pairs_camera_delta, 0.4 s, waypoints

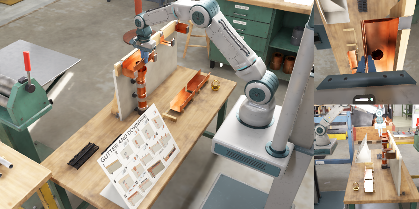R -64 -231 1596, 0 76 65, -85 -34 40, 7. Base. Camera 1211, -4 -77 -64

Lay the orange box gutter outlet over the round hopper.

position x=+0 y=+6 z=+5 rotation rx=+0.1 ry=+0.4 rz=-0.5 grip=-7 | base forward=+0 left=+0 turn_left=+0.0
